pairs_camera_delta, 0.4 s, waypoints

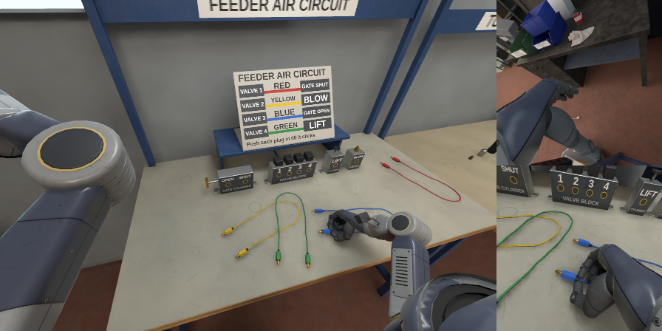R 281 232 678, -46 72 52, -4 -60 80, 0, tips 18 36 107, 19 55 108, 6 44 74, -10 40 66, -21 39 60. L -549 58 357, -1 73 68, 64 -52 57, 96, tips 15 12 123, 21 -106 124, 4 -106 125, -13 -107 122, -28 -104 102. Base. Camera 603, 0 -78 -63

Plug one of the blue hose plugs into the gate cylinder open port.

R: position x=+0 y=+2 z=+0 rotation rx=-0.6 ry=-0.1 rz=+0.0 grip=+1 thumb thumb_x=+1 thumb_y=+10 thumb_z=-6 index index_x=+2 index_y=-9 index_z=-5 middle middle_x=+0 middle_y=+0 middle_z=-4 ring ring_x=+0 ring_y=+0 ring_z=-4 little little_x=+1 little_y=+0 little_z=-4 | L: position x=+0 y=+0 z=+0 | base forward=+0 left=+1 turn_left=+0.0
